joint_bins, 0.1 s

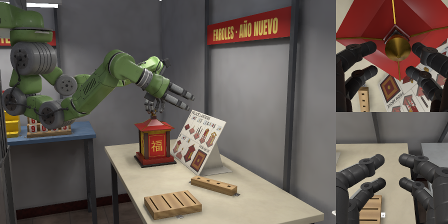R joints 45 -27 92 64 68 -97 86, 547 -447 435, 87 0 -50, 0 -100 0, 18, tips 18 -17 147, 18 17 146, -18 17 146, -18 -17 147. L joints 5 42 41 26 55 -141 -97, 662 253 292, -1 1 -100, 83 55 0, 45, tips 19 33 147, 18 -28 147, -18 -28 146, -18 28 146. Torso joints 799. Base. Camera 136 -1402 576, 34 93 -17, 94 -34 -2

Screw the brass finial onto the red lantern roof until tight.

128 128 128 128 128 128 128 36 128 128 128 128 128 128 128 128 128 128 128 128 128 128 128 128 128 128 128 84 128 128 128 128 128 128 128 128 128 128 128 128 128 128 128 128
